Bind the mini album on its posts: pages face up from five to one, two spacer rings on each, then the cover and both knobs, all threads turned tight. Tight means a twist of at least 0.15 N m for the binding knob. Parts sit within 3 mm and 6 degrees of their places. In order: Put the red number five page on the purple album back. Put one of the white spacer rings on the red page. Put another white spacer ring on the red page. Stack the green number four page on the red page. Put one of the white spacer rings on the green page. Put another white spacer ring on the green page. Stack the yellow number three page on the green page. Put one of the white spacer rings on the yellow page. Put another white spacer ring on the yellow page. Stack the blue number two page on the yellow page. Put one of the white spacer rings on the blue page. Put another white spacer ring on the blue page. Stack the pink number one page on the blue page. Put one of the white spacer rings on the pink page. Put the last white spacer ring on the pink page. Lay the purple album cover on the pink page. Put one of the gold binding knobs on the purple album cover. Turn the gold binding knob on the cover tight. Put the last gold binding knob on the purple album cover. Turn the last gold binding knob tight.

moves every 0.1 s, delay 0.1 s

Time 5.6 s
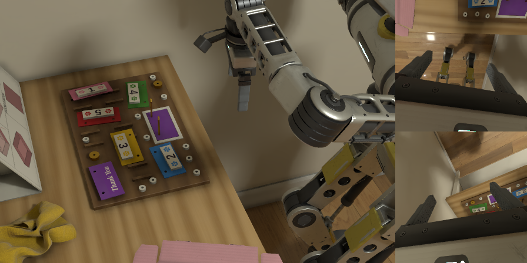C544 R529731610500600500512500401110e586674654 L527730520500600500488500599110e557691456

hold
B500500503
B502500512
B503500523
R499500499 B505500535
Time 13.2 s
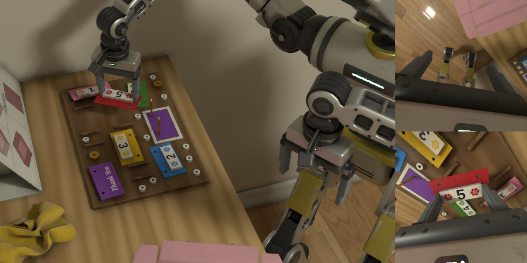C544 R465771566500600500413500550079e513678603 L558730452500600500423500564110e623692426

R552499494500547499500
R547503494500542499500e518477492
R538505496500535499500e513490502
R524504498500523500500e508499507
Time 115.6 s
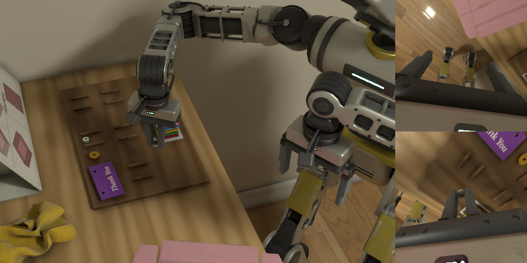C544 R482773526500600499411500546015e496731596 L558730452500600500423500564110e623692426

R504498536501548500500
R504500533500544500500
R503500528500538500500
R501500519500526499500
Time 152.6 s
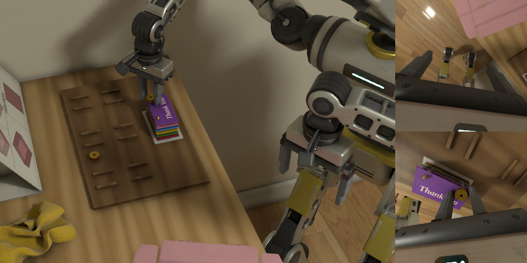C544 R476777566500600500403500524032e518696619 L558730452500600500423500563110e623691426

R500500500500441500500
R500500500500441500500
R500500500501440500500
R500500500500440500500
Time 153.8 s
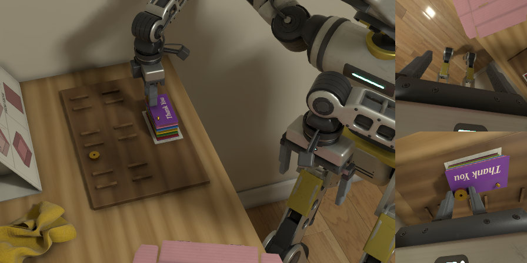C544 R476777567500600500536500407023e519699621 L558730452500600500423500564110e623691426

hold
R500500500500501500500
R500500500500508500500
R500500500500518500500
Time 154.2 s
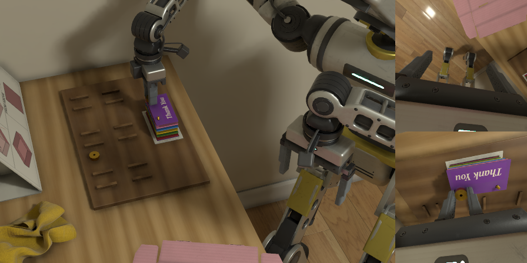C544 R476777567500600500529500404024e518699620 L558730452500600500423500564110e623691426

R500500500500535500500e500502501
R500500500500549500500
R500500500500557500500
R500500500500559500500
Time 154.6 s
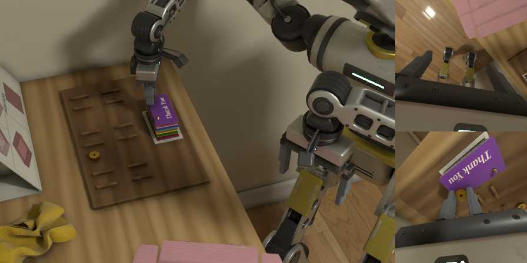C544 R476777567500600500459500409023e518699620 L558730452500600500423500564110e623691426

R500500500500559500500
R500500500500559500500
R500500500500559500500e500498499
R500500500500559500500
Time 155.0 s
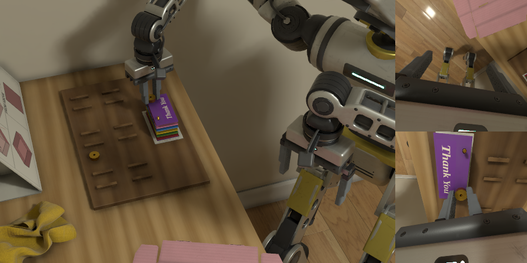C544 R476777567500600500404500472023e518697620 L558731452500600500423500563110e623691426

R500500500500560500500
R500500500500560500500
R500500500500559500500e500499500
R500500500500559500500
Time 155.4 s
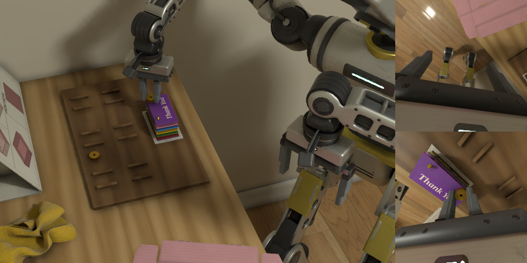C544 R476777567500600500411500546023e518696619 L558730452500600500423500563110e623691426

R500500500500559500500
R500500500500559500500
R500500500500560500500
R500500500500560500500e500498499
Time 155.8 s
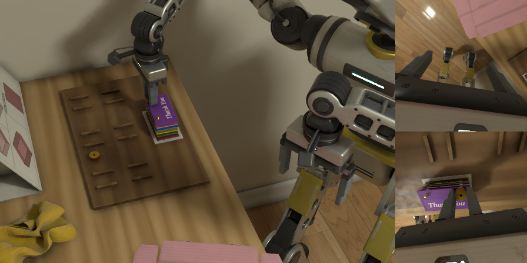C544 R476777567500600500478500598023e518694618 L558730452500600500423500564110e623691426

R500500500500559500500
R500500500500559500500
R500500500500559500500
R500500500500559500500
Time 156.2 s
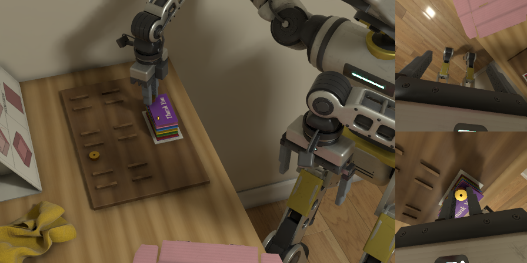C544 R476777567500600500560500580023e518693618 L558730452500600500423500564110e623691426

R500500500500559500500e499497497
R500501500500560500500
R500501500500559500500
R500501500500555500500
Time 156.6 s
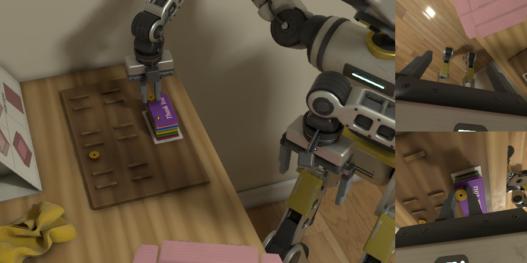C544 R476777567500600500600500505023e518690616 L558730452500600500423500563110e623691426

R500501500500542500500
R500500500500527500510
R500500500500513500500
hold
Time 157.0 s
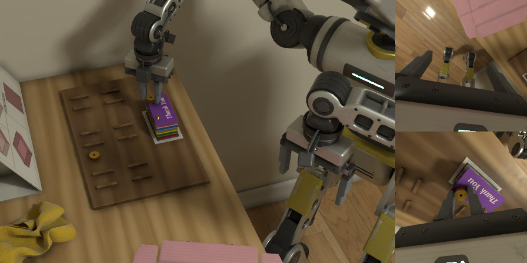C544 R476777567500600500592500461033e518689615 L558730452500600500423500564110e623691426

hold
R500500500500500500500
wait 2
R500500500500492500500e500505502
R500500500500481500500
R500500500500465500500
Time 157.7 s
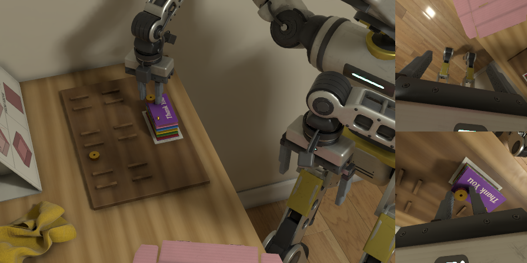C544 R476777566500600500595500469033e518690616 L558731452500600500423500563110e623692426

R500500500500451500500
R500500500500443500500
R500500500500441500500
R500500500500441500500
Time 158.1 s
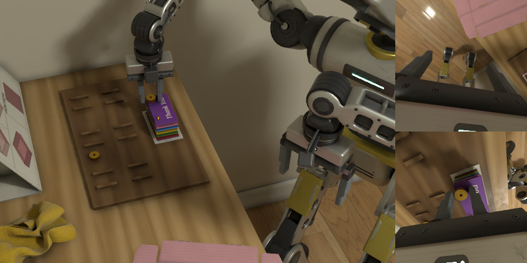C544 R476777567500600500592500539033e518692617 L558730452500600500423500564110e623692426

R500500500500441500500
R500500500500441500500
R500500500500440501500e500507503
R500500500500440501500
